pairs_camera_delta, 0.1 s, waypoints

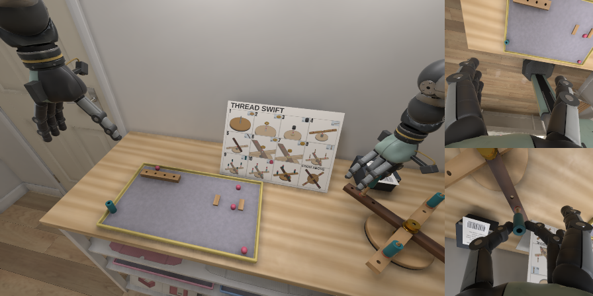R 465 87 597, -3 77 63, -97 11 -19, 16, tips 0 -17 144, 23 77 145, 0 16 146, -23 77 145. L -316 -36 449, 0 77 64, 99 7 -9, 126, tips 0 76 145, 23 -74 147, 0 -74 147, -23 -74 147. Base. Camera 613, 0 -77 -64

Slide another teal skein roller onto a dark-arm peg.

R: position x=+0 y=+20 z=+16 rotation rx=+0.3 ry=+0.0 rz=-0.3 grip=-14 thumb thumb_x=+0 thumb_y=+13 thumb_z=-5 index index_x=+0 index_y=+0 index_z=+0 middle middle_x=+0 middle_y=-20 middle_z=-9 ring ring_x=+0 ring_y=+1 ring_z=+0 | L: position x=+0 y=+0 z=+1 rotation rx=+0.1 ry=+0.0 rz=+0.0 | base forward=+0 left=+0 turn_left=+0.0
